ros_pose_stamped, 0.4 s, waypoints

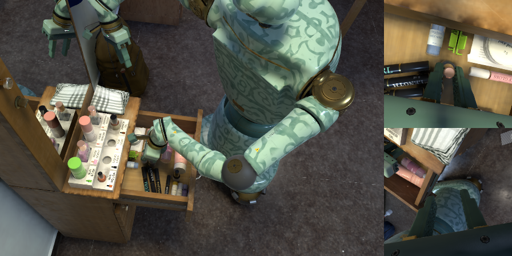R 408 -346 256, 1 41 -91, -7 -91 -41, 36. L 518 -100 50, 24 -25 -94, -73 -69 0, 16. Base. Camera 801 358 1133, -39 -35 -85, -75 65 8
right_pose: {position: {x: 0.4082, y: -0.3461, z: 0.2562}, orientation: {x: -0.977, y: 0.036, z: 0.004, w: 0.209}}
right_gripper: {position: 0.0362}
left_pose: {position: {x: 0.5183, y: -0.1004, z: 0.0496}, orientation: {x: 0.904, y: -0.391, z: 0.162, w: 0.068}}
left_gripper: {position: 0.0160}
base: {forward: 0.0000, left: 0.0000, turn_left: 0.000}

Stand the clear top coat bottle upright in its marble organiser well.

right_pose: {position: {x: 0.4081, y: -0.3460, z: 0.2563}, orientation: {x: -0.977, y: 0.036, z: 0.004, w: 0.209}}
left_pose: {position: {x: 0.5393, y: -0.1092, z: 0.1995}, orientation: {x: 0.904, y: -0.390, z: 0.163, w: 0.068}}
left_gripper: {position: 0.0098}
base: {forward: 0.0000, left: 0.0001, turn_left: 0.000}
